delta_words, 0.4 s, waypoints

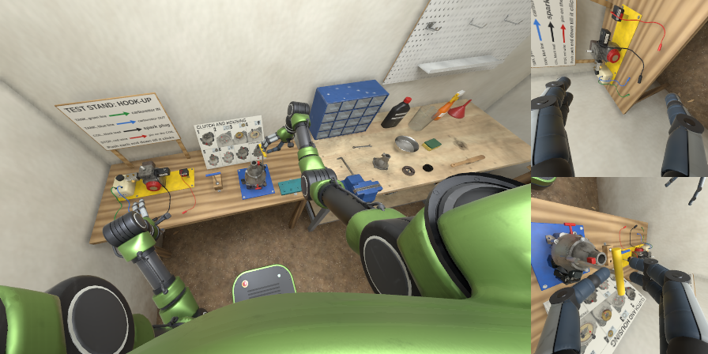R 7 678 582, -76 58 -28, -55 -81 -20, 26, tips 0 -22 145, 12 21 146, -12 21 147. L -458 686 235, -46 65 61, 39 76 -51, 126, tips 0 75 145, 12 -74 147, -12 -74 147. Base. Head -12 58. Camera 1834, 0 85 53, 100 0 0

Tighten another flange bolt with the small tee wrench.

R left 10 down 11 near 4 tipaway 0t500499500i500500500m500499500 L right 0 tipaway 0 B500500500
